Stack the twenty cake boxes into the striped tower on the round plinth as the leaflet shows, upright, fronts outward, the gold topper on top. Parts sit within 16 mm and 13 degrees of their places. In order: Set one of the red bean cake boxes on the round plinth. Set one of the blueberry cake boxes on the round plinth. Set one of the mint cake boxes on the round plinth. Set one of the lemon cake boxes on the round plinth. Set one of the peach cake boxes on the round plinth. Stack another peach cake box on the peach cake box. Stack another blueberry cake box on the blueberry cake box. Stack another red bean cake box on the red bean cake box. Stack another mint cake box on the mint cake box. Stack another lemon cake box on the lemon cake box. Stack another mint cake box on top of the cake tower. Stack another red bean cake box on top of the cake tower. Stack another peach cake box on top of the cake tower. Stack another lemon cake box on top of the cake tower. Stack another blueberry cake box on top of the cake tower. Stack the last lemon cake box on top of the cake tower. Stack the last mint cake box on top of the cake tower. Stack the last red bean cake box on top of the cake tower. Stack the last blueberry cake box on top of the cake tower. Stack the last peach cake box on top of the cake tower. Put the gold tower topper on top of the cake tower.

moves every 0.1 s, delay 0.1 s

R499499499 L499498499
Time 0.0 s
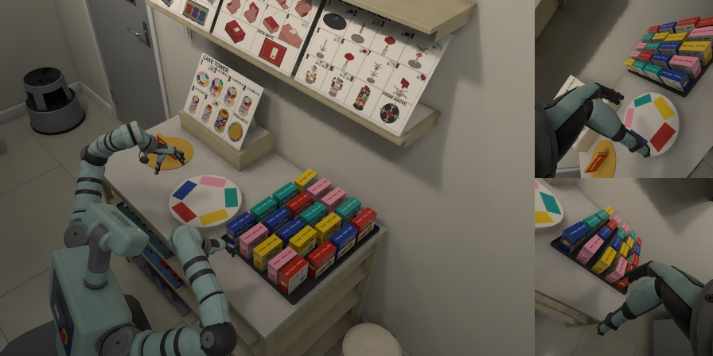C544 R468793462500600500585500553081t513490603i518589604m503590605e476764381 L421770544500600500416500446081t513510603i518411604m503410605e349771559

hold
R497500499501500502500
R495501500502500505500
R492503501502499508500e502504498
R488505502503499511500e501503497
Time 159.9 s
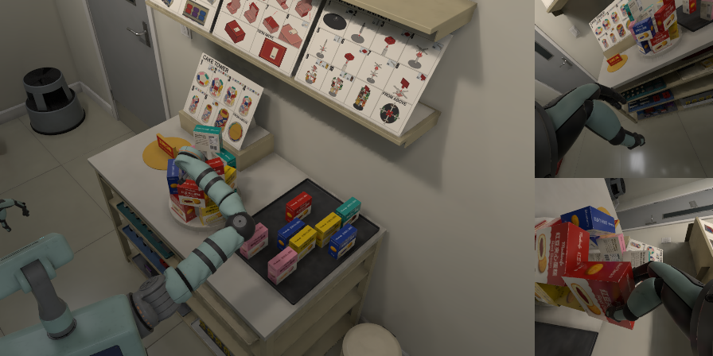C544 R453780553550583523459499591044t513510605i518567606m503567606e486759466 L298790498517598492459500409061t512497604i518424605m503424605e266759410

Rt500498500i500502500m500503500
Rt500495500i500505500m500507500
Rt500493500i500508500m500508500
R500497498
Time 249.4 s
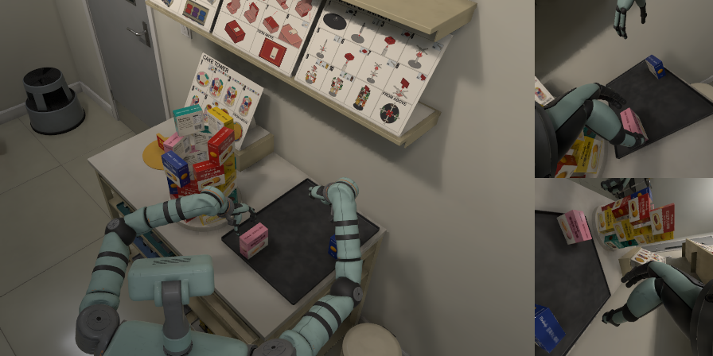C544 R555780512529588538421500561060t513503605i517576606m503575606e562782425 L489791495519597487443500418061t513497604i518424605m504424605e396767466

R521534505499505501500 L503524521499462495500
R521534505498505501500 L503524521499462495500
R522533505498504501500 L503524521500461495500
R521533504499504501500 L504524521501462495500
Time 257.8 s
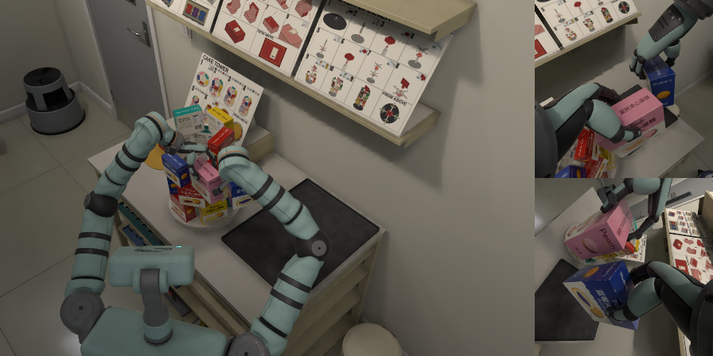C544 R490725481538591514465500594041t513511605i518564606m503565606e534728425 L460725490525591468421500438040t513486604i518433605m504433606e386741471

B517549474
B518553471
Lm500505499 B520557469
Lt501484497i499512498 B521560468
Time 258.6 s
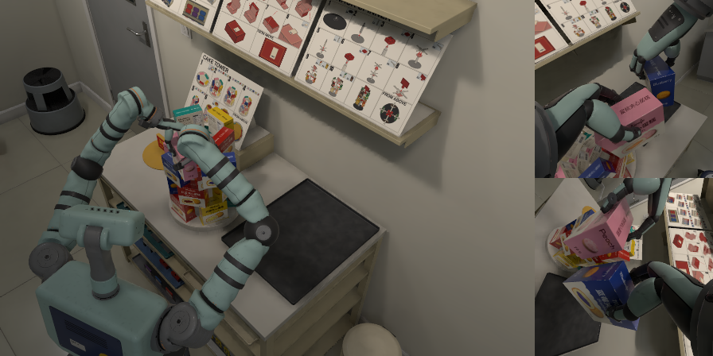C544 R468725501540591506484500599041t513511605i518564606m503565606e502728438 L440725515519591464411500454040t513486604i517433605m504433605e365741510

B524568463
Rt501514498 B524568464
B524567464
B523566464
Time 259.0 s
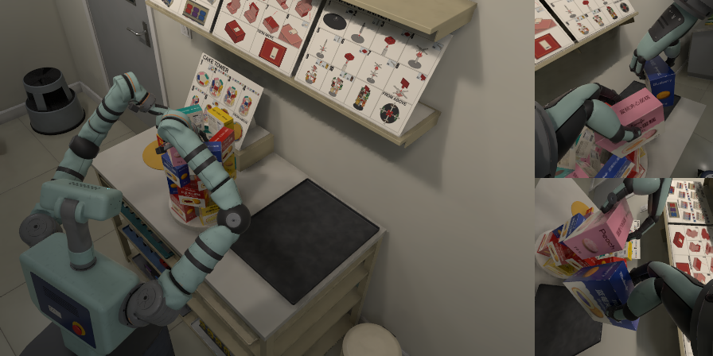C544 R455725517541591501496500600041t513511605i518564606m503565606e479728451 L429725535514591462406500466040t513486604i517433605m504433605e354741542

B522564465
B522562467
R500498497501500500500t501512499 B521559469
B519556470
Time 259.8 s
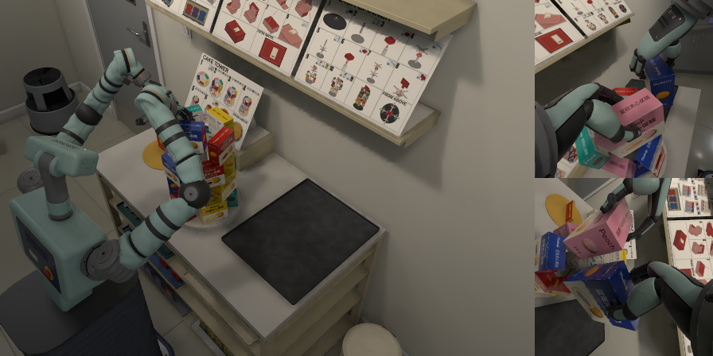C544 R441725543541591494515500599041t514511605i518564606m503565606e453728473 L419725565507591460401500484040t513486604i517433605m504433605e346741585

B511533482
B509528485
B507522488
B505516492
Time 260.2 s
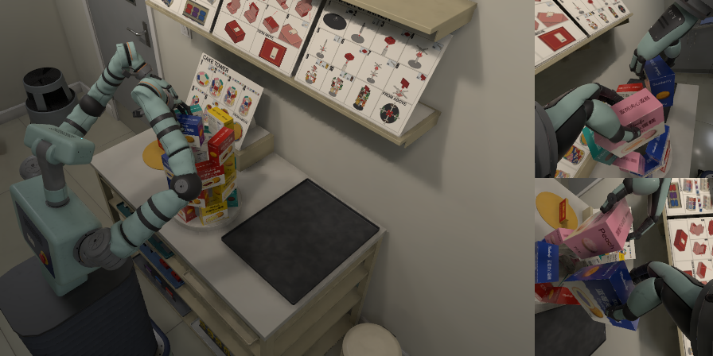C544 R438725549540591492520500598041t514511605i518564606m503565606e446728479 L417725573505591460401500488040t512486604i517434605m504433605e345741597

B503510495
hold
hold
hold
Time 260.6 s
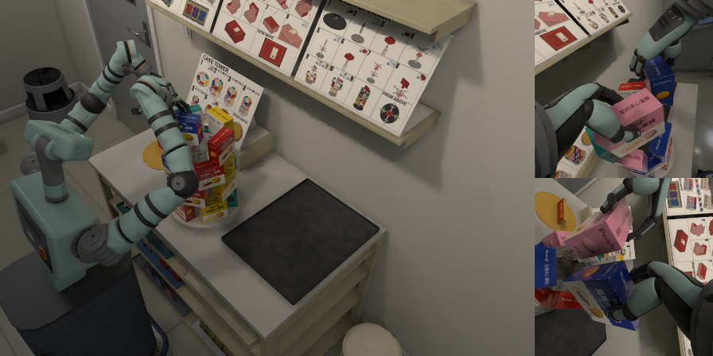C544 R438725551540591492520500598041t514511605i518564606m503565606e445728480 L417725574505591459401500489040t512486604i517434605m504433605e345741599

R498500500 L498500499
R495503503499499500500 L495503503
R495511504499498500500 L494511504
R496521503 L495520502500500501500
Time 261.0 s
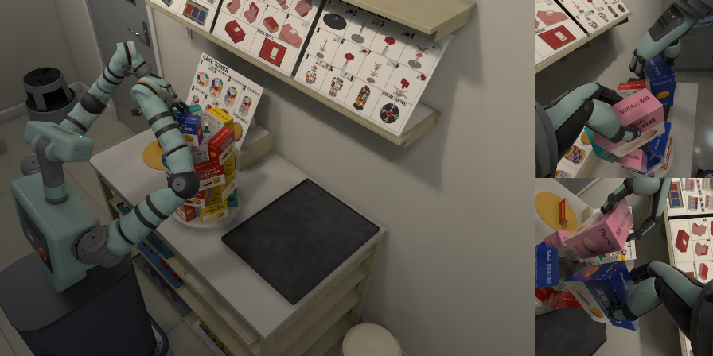C544 R437728551540591492519501598041t514511605i518564606m503565606e446730481 L416727575505591460401500489040t512486604i517434605m504433605e343743601

R498530500 L498530500
R499536498500500501500 L499537499
R499535498e514526498 L499536498500500500500
R499531499e511524501 L499531499
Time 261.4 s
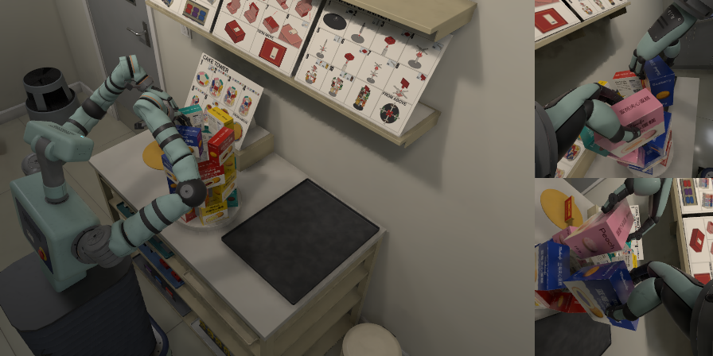C544 R437743551540591492519500598041t514511605i518564606m503565606e451739480 L416743575504591460401500489040t512486604i517434605m504433605e340755607

R498525500 L498524499
R498520499 L498519499
R499514498 L499514499
R499510498 L499510499
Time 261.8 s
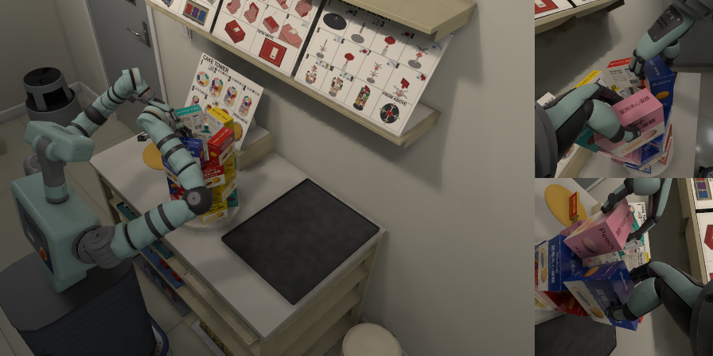C544 R437752552540591492519501598041t514511605i518564606m503565606e454744479 L415752575504591460401500489040t512486604i517434605m504433605e339761609

R499505499 L499505499
R499502500t499509499i500494499m500497499 L499502499t501488498i500509499m500504499
Rt500503500i500498500m500499500 Lt500496500i500503500m500501500e504506498
R499500499t500499500i500501500m500501500 L499500499t500501500i500499500m500499500
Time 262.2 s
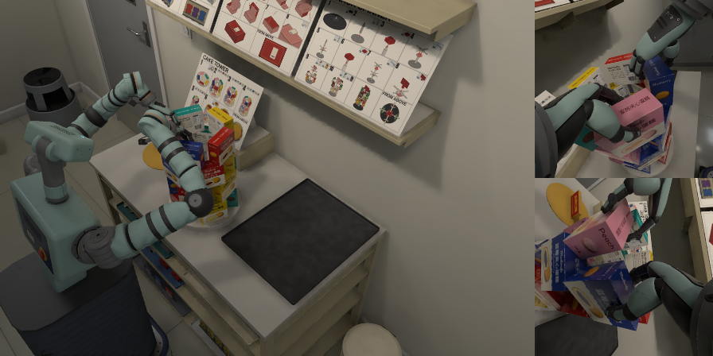C544 R437755552540591492519501598042t513511605i518565606m503565606e455746479 L415755575504591460401500489041t512487604i517433606m503433605e339764609

Rt500499500i500501500m500501500 Lt500501500i500499500
Rt500499500i500502500m500502500 Lt500501500i500498500m500498500
Rt500498500i500502500m500503500 Lt500502500i500498500m500497500
Rt500495500i500507500m500507500 Lt500506500i500494500m500494500
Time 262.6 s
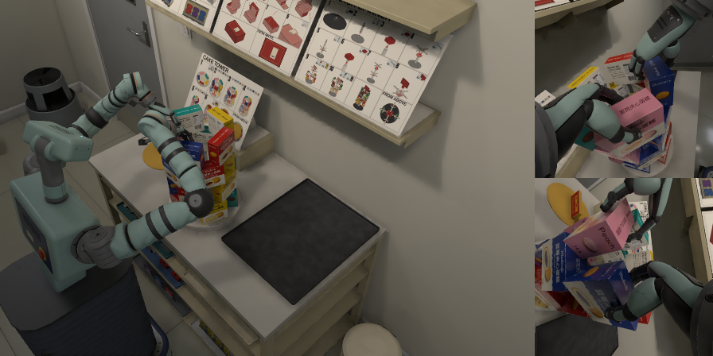C544 R437755552539592492519501598046t514509605i518567606m503567606e455746479 L415755575504591460401499489046t512489605i517431606m503430605e339765609

Rt500492500i500509500m500509500 Lt500509500i500492500m500493500
Rt499495500 Li500495500m500496500
Lt501504500
Rt499500500
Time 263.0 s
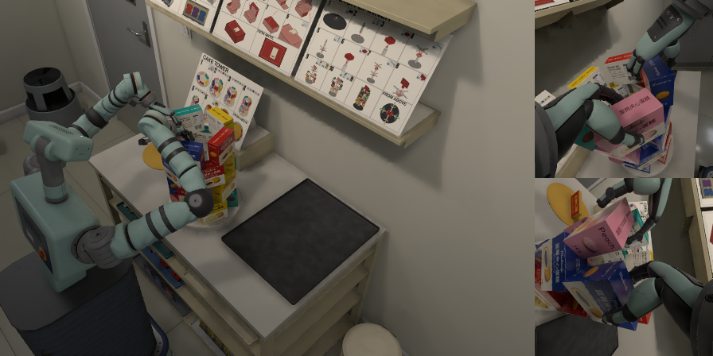C544 R437755552539592492519501598061t513502605i518576606m503576606e455746479 L415755575504591460401499489060t512497605i517425606m503425605e339765609

R499498500
hold
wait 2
R499497498 L499497499
R499494498 L499494499
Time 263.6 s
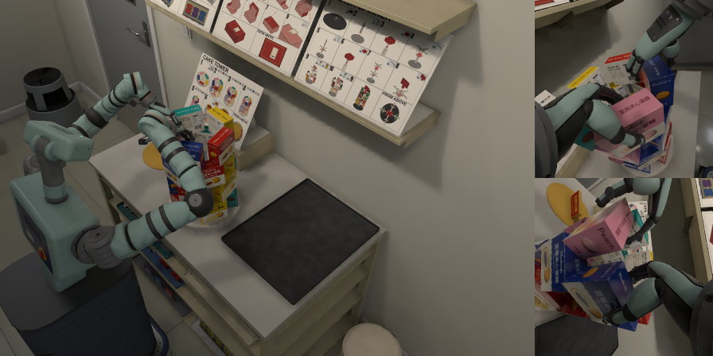C544 R437755552539592492519501598061t513502605i518576606m503576606e455746479 L415755575504591460401499489060t513497605i517425606m503425605e339765609

R499485499 L499485499
R498477499e495491504 L499477499
R498475499e494491507 L499475499
R499477499 L499478499
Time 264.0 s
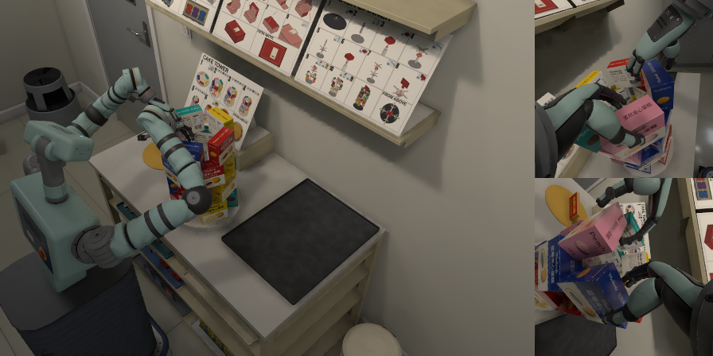C544 R436749552539592492519501598061t513503605i518576606m503576606e453741480 L415748575504591460401499489060t513497605i517425606m503425605e340758607

R499482499 L499483499
R499490499 L499491498
L499494499
hold
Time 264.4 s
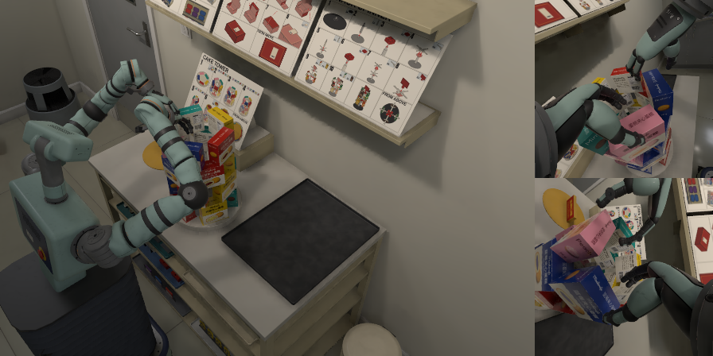C544 R436742552539592492519501598061t513503605i518576606m503576606e451738480 L415742575504591460401499489060t513497605i517425606m503425605e341754606

hold
hold
R501496495 L497499506500499500500t500498500i500501500m500503500
R504494490501501501500 L494499515500497500500t500492500i500507500m500505500
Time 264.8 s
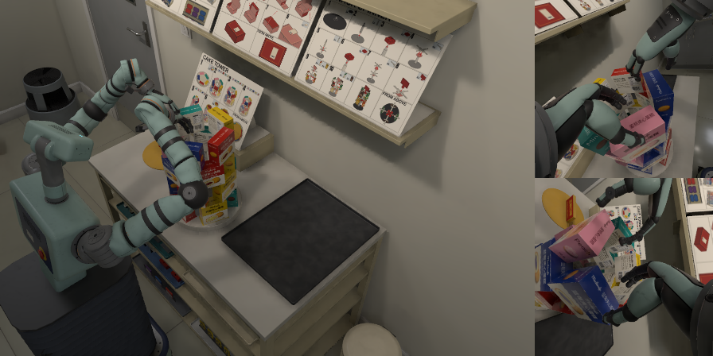C544 R437742552539592492519501598061t513503605i518576606m503576606e451738480 L415742575504591460401499489060t513497605i517425606m503425605e340754607

R509492484501502504500 L490498530500495500500t500490500i500510500m500505500
R514490478501502505500 L486498543500492500500t500496500i500504500m500505500
R517488474501502505500 L483499551500491500500t500496500i500504500m500505500e482505509
R518487471501503506500 L482499556500490500500m500501500
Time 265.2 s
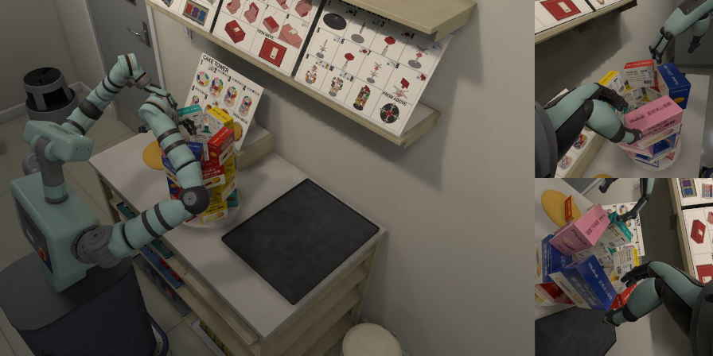C544 R442739544534594492521500598061t513503605i518576606m503576606e454738470 L411742591508591460402499480046t513490605i517432606m503430605e332756610

R519486470502503506500 L481498558501490500500t500488499i500509499m500503499
R519486471502503506500 L481499557501490500500t499500500i500501500m500501500
R519486471501503506500e503504479 L482504557501490500500t500491499i500506499m500506499
R518487471501504506500 L482512557501490500500t500504500i500497500m500501500
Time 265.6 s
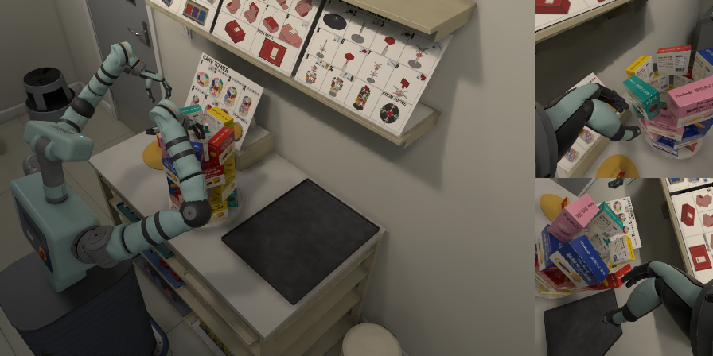C544 R450734532525597494525500597061t513503605i518576606m503576606e455738459 L403743616514591461406500465036t513484604i517437605m503433605e325756613

R519487471502504506500 L482527557501490500500
R519486471502503506500 L482540556501490500500
R519486471502503506500 L483551552501490500500
R518487471502503506500 L485558546500490500500e488538504
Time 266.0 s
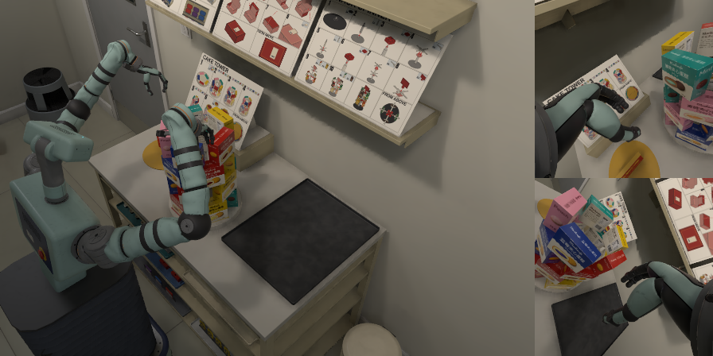C544 R459729519515599496530500595061t513503605i518576606m503576606e455738448 L395757641520591464412500452039t513486604i517435605m503434605e317766615

R518487471502503506500 L487560538500490500500
R518487471502503505500 L490560530501490500500
R516488474501503504500 L493560520501491500500
R514490478501503504500 L495559512501492500500
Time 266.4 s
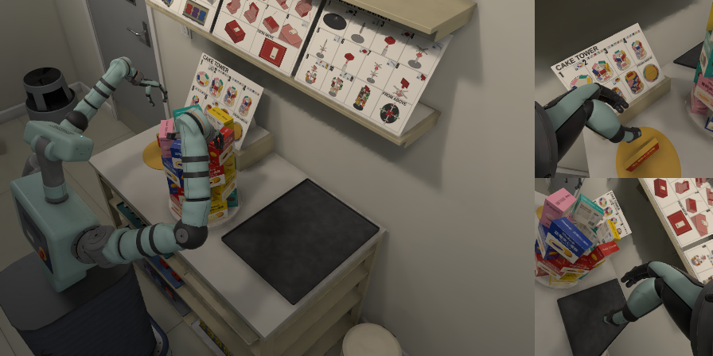C544 R467724507506600498534499594061t513503605i518576606m503576606e453737441 L390784658525591467420500439040t513487604i517435605m503434605e311782616

R511492482501502503500 L497557506501494500500
R508493486501501502500 L498554501500495500500
R505495490501501502500 L499547499500496500500
R503497494 L500539498
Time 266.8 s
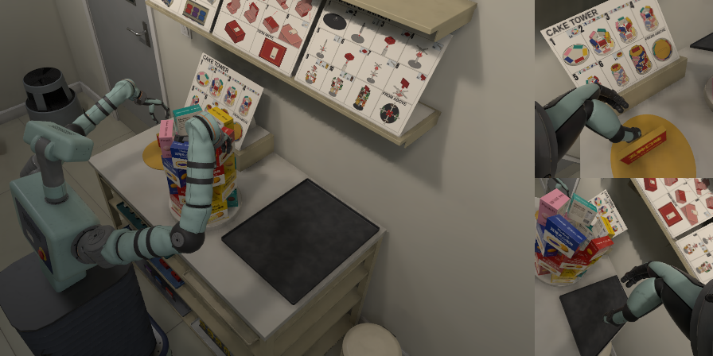C544 R472721501501600500536500593061t513503605i518576606m503576606e452736439 L389809660528591470426500433040t513487604i517435605m503434605e306795613

R501498497 L499529499
L499521499
L499512499
L499505499
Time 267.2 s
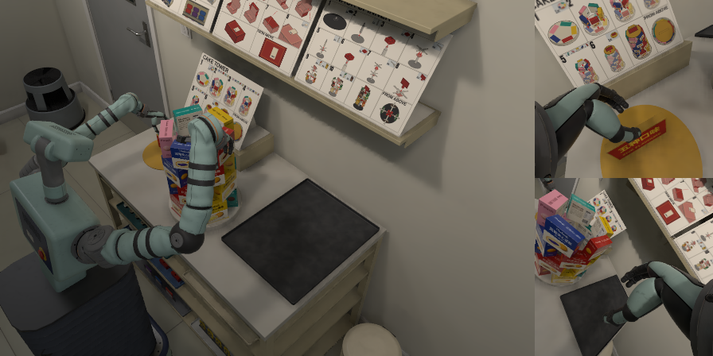C544 R473720500500600500537500593061t513503605i518576606m503576606e452736439 L389822660528591470427500432040t513487604i517435605m503434605e305801611

L499501499
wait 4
L500498499
hold
L500498500
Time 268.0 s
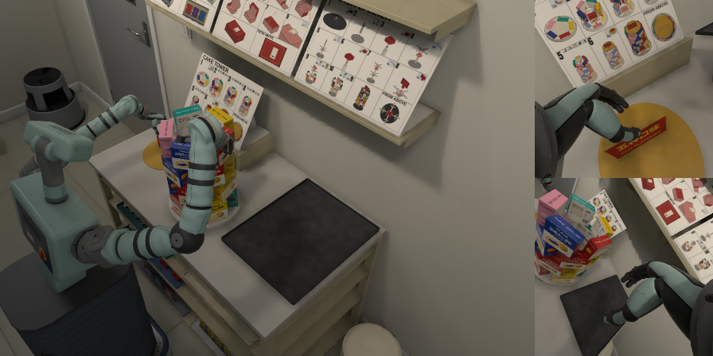C544 R473720500500600500537500593061t513503605i518576606m503576606e452736439 L389823660528591470427500432040t513487604i517435605m503434605e305801611

hold
L499498499
hold
L499501499
L499505498
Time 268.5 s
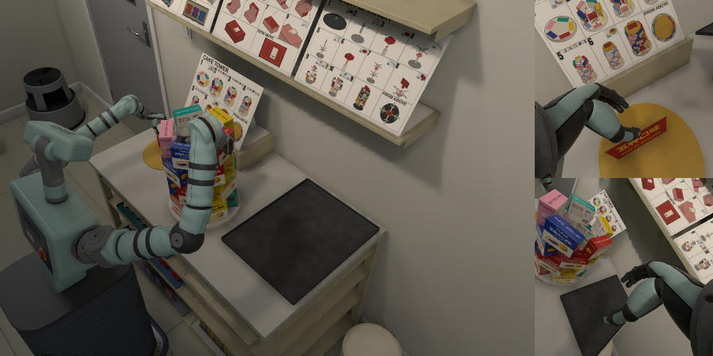C544 R473720500500600500537500593061t513503605i518576606m503576606e452736439 L389823660528591470427500432040t513487604i517435605m503434605e305801611

L499512498
L499521499
L499526499
L499526499
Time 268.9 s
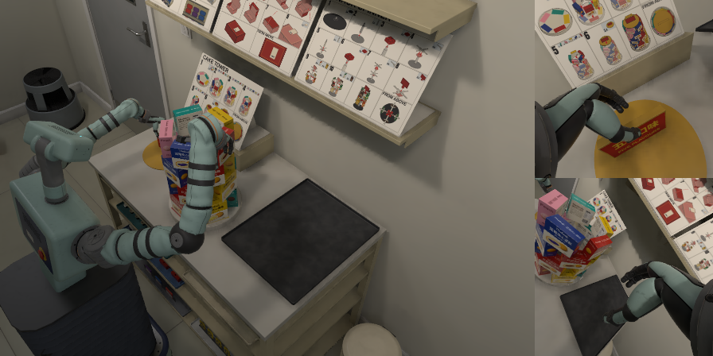C544 R473720500500600500537500593061t513503605i518576606m503576606e452736439 L389830660528591470427500432040t513487604i517435605m503434605e305805610

L499523499t500494500i500505500m500505500
L499518499t500489500i500511500m500511500
L500512499t500488500i500512500m500512500
L499507499
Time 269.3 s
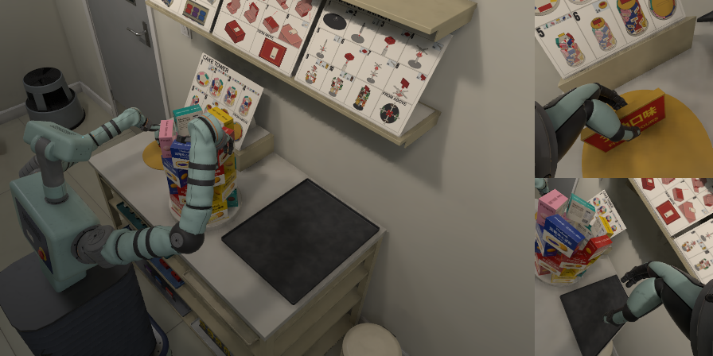C544 R473720500500600500537500593061t513503605i518576606m503576606e452736439 L389840660528591470427500432031t513482604i517439605m503439605e306808608

L499503499t500493499i500504499m500502500
Lt500501500i500502500m500501500
L499499499t500499500m500501500
Lt501490497i500507498m500504499
Lt502479492i500514495m500507497
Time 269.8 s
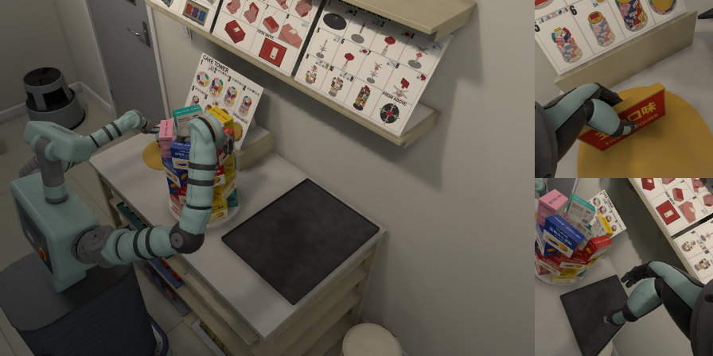C544 R473720500500600500537500593061t513503605i518576606m503576606e452736439 L389842660528591470427500432015t513475604i517447605m503447605e306809608

Lt503475489i499517493m500508496
Lt502478491i499515494
L499497499i499516494m501508497
L499495499i500515494
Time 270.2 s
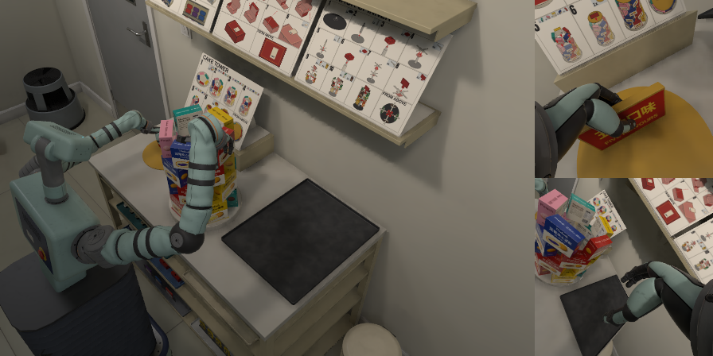C544 R473720500500600500537500593061t513503605i518576606m503576606e452736439 L389842660528591470427500432011t513472604i517449605m503448604e306809608

L499485499t502481492i500514495m501507498
L499471499t502482493i500512495m500506498
L500455500t502484494i500511496m500505498
L500441499t502486495i499510496
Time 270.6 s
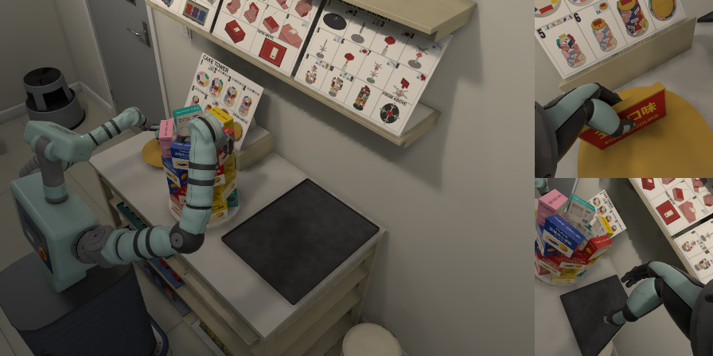C544 R473720500500600500537500593061t513503605i518576606m503576606e452736439 L389834660528591470427500432011t513472604i518449605m504448605e305804610

L499433499t502487496i499509497
L499430499t502488496m500505498
L499430499m500504498
L499430499t501488496i500508497
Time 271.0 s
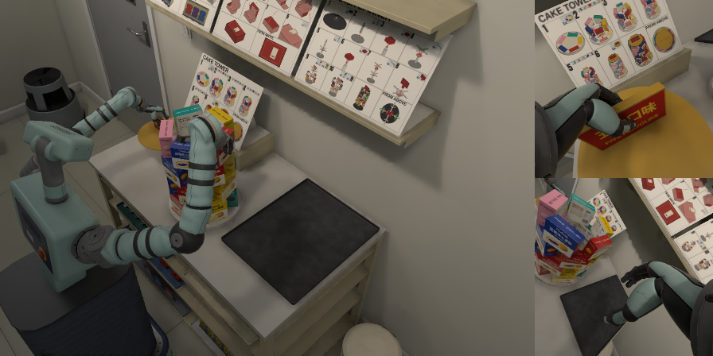C544 R473720500500600500537500593061t513503605i518576606m503576606e452736439 L389805660528591470427500432011t513472604i518449605m504448605e307790615

L499431499i500509497
L500431499t501487495m500505498
L502430495t501485495i499510496
L506430488
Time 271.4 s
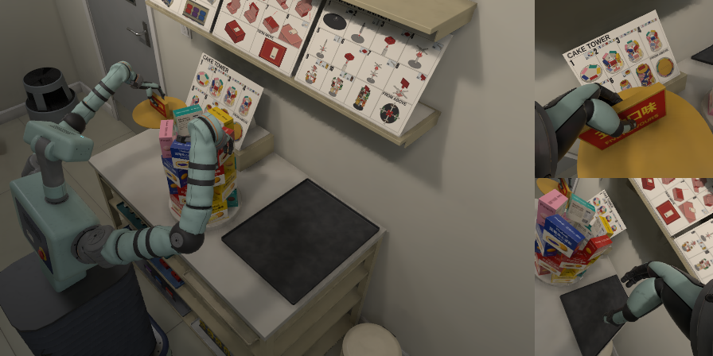C544 R473720500500600500537500593061t513503605i518576606m503576606e452736439 L389775660528591470427500432011t513472604i518449605m504448605e314771616

L512432478t502484495i499511496
L519434466t502484494
L524440458
L527449454
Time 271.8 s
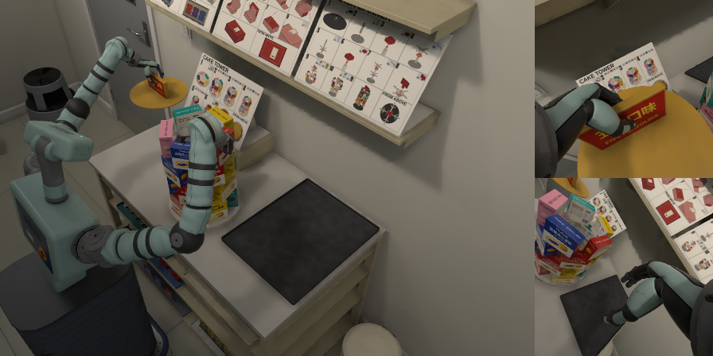C544 R473720500500600500537500593061t513503605i518576606m503576606e452736439 L395749651528591470427500432011t513472604i518449605m504448605e322757613

L528458453
L528468453t502485495
L527478453
L527487454
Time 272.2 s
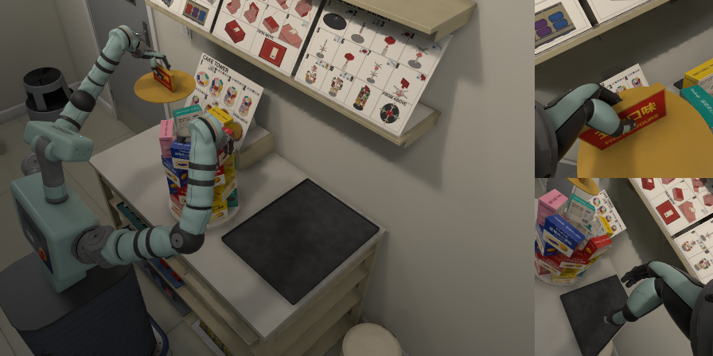C544 R473720500500600500537500593061t513503605i518576606m503576606e452736439 L410730629527591470427500432011t513472604i518449605m504448605e334743606

L527493454
L526497454t502486495i499510496e523499488
L527498454
L527499454
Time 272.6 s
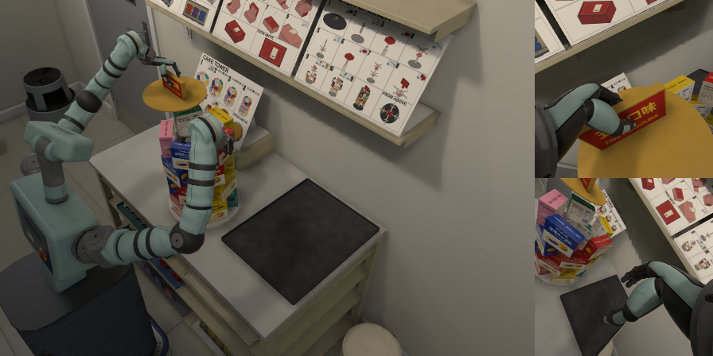C544 R473721500500600500537500593061t513503605i518576606m503576606e452736439 L423728609527591470427500432011t513472604i517449605m504448605e344742600

L526498454
L525498456500501500500
L522498460
L519499466
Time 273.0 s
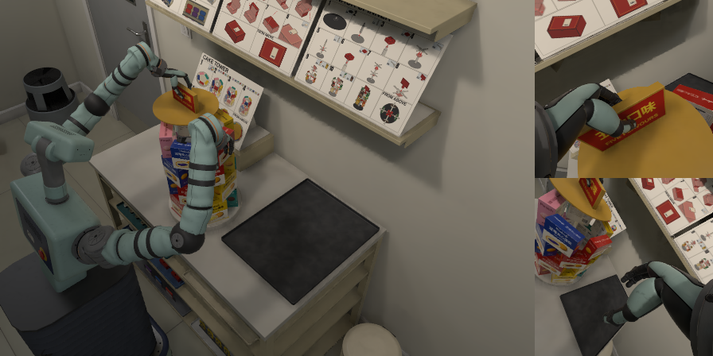C544 R473720499500600500537500593061t513503605i518576606m503576606e452736439 L435728589527592470426500433011t513472604i517449605m504448605e353738592

L515499473500500499500
L511498479
L506498486
L502498492
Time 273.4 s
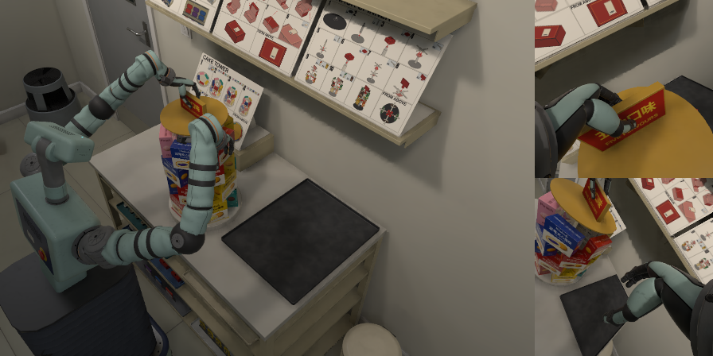C544 R473721500500600500537500593061t513503605i518576606m503576606e452736439 L443728578527592470426500433011t513472604i517449605m504448605e358737586

L500499496
hold
hold
hold
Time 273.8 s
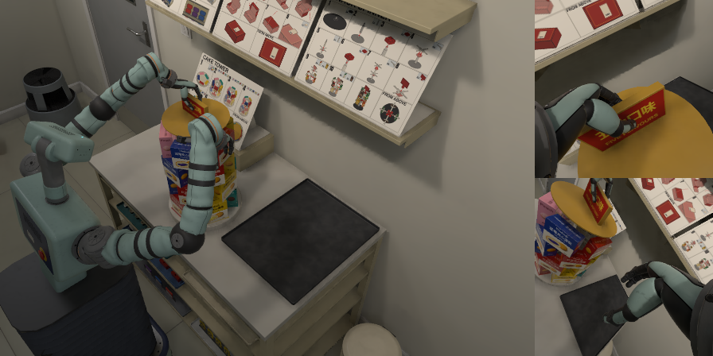C544 R473720500500600500537500593061t513503605i518576606m503576606e452736439 L444728576527591470426500433011t513472604i517449605m504448605e358736585

hold
hold
L496499501
hold
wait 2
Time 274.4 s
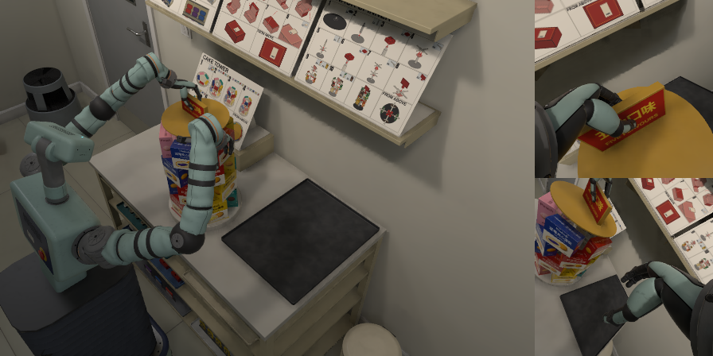C544 R473720500500600500537500593061t513503605i518576606m503576606e452736439 L443728577527591470426500433011t513472604i517449605m504448605e358737586

hold
L496504501
L495510503501501499500
L495514504
L496517503
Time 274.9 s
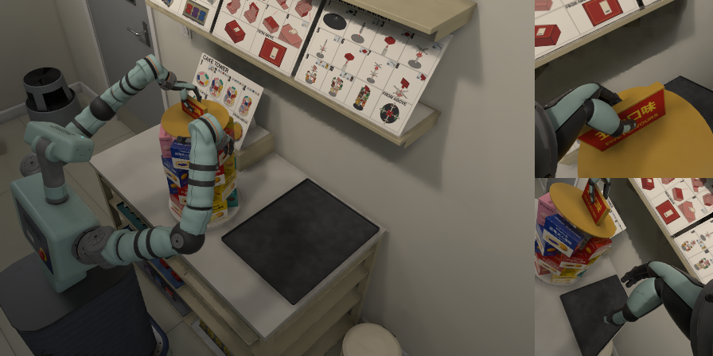C544 R473720499500600500537500593061t513503605i518576606m503576606e452736439 L442731577528591471426501433011t513472604i517449605m504448605e356740589

L497515501
L498511499
L498506499
Lt501489497i500508498m500504499
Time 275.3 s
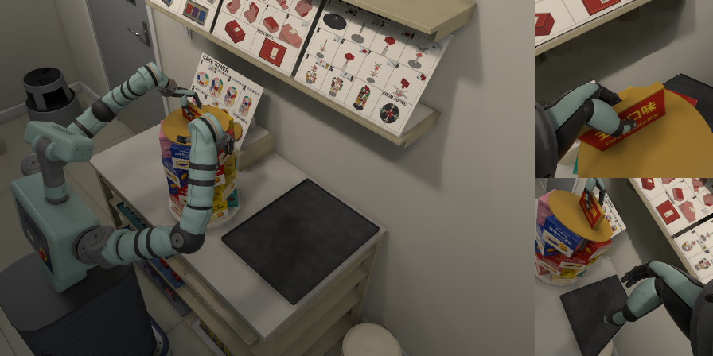C544 R473720500500600500537500593061t513503605i518576606m503576606e452736439 L442738578528591471426501433011t513472604i517449605m504448605e356744592

L498500500t500496499i500503499m500501499
L498500500t500501500i500499500m500499500
Lt500501500i500499500
Lt500502500i500498500m500498500
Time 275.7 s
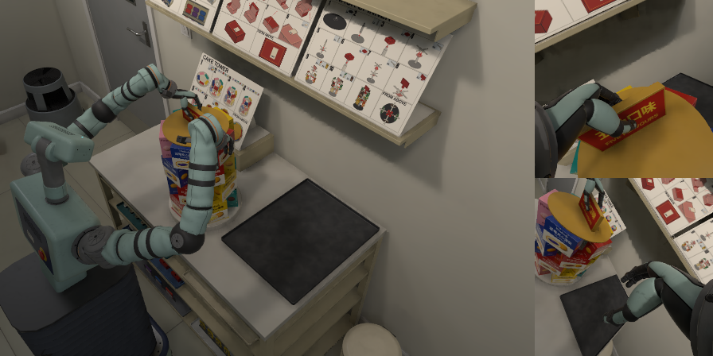C544 R473720499500600500537500593061t513503605i518576606m503576606e452736439 L442739578528592471426501433014t513474604i517447605m504447605e356745593

Lt500502500i500498500m500497500
L498499500t500506500i500494500m500494500
Lt500511500i500489500m500489500
L497498501t500510500i500490500
L496498502t500507500i500493500
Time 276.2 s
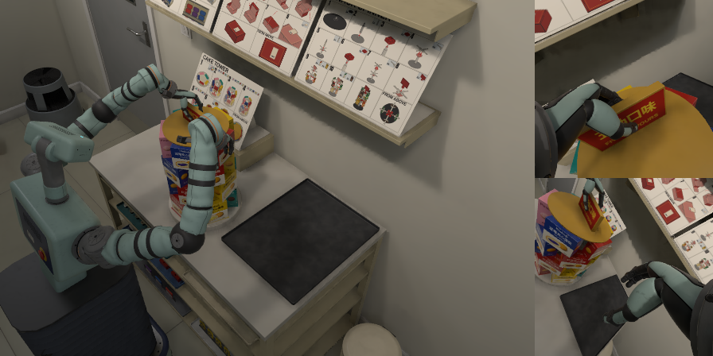C544 R473721500500600500537500593061t513503605i518576606m503576606e452736439 L442739578528592471426501433030t513482604i517439605m504439605e355745593

L491496507t500504500m500497500
L484493515
L478491522
L473490527
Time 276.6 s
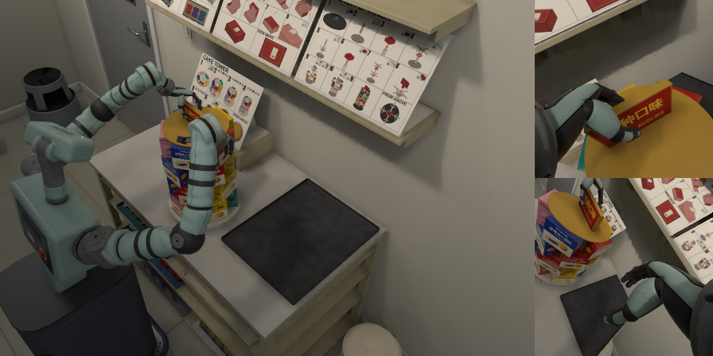C544 R473721499500600500537500593061t513503605i518576606m503576606e452736439 L438737582528592471426501433039t513487604i517435605m503435605e351745597

L473490527
L477491523
L482493516
L486494511
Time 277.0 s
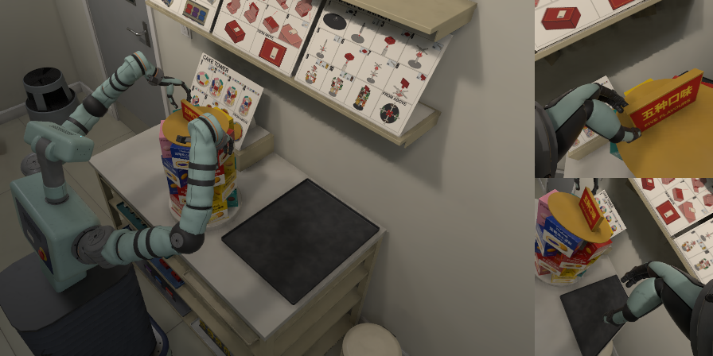C544 R473720500500600500537500593061t513503605i518576606m503576606e452736439 L427734593528591471426501433040t513487604i517435605m503434605e343745602

L483495501e493502506
L476494489
L463485483
L449472480
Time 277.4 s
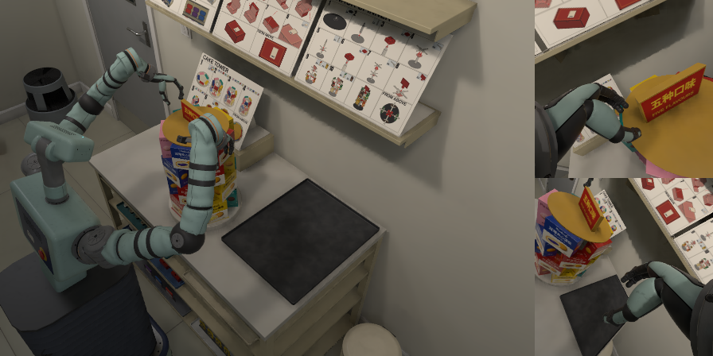C544 R473721500500600500537500593061t513503605i518576606m503576606e452736439 L419732592528591471426502433040t513487604i517435605m503434605e336743605

L438466482
L431466486
L429473490e451484502
L431482492
